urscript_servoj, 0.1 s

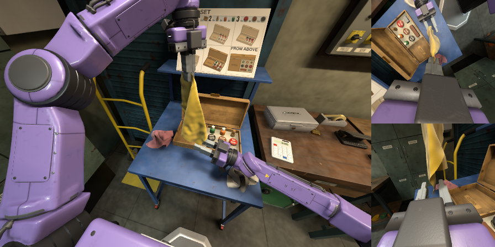R joints 63 48 97 115 15 -19 -117, 453 57 986, 16 99 7, 99 -16 0, 29. L joints 136 18 73 56 19 -151 -29, 499 116 1249, -10 -10 -99, -72 70 0, 2. Torso joints 691. Base. Camera 129 22 1411, 69 20 -69, 27 -96 0
servoj([1.0976, 0.8385, 1.6857, 2.0044, 0.2571, -0.3392, -2.0445]) # right
rq_move(176) # right
servoj([2.3797, 0.3114, 1.2754, 0.9708, 0.3374, -2.6353, -0.5022]) # left
rq_move(250) # left
set_torso([0.691])
set_base([0.000, 0.000, 0.0000])

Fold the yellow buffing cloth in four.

rq_move(238) # right
rq_move(255) # left
set_base([0.000, 0.000, 0.0001])
